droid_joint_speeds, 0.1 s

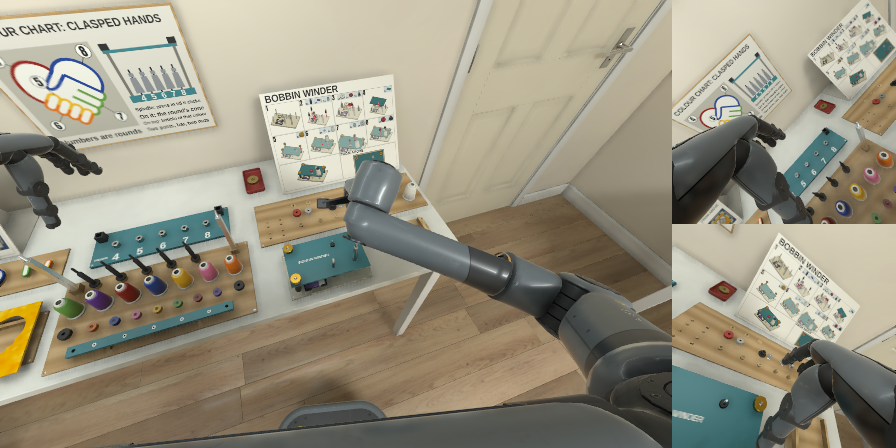R joints 31 39 -50 118 16 -86 66, 547 -86 138, 0 0 -100, 100 -3 0, 68, tips 17 -10 122, 29 104 124, 6 44 76, -13 40 67. L joints 3 58 22 131 59 -96 24, 479 400 324, 0 1 -100, -100 -1 0, 96, tips 17 13 122, 29 -106 123, 6 -107 125, -18 -107 121. Torso joints 703. Base. Head -5 52. Camera 125 -6 645, 61 -5 -79, -9 -100 0

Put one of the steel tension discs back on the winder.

[0.14, -0.04, 0.03, -0.53, 0.18, 0.48, -0.33, 0.48, 0.002, 0.019, 0.004, -0.001, -0.053, -0.012, 0.000, 0.000, 0.000, 0.000, 0.000, 0.000, 0.00, 0.00, 0.00, 0.00, 0.00, 0.00, 0.00, 0.00, 0.000, 0.000, 0.000, 0.000, 0.000, 0.000, 0.000, 0.000, 0.000, 0.000, 0.000, 0.000, 0.000, 0.000, 0.000, 0.00, 0.00, 0.00]
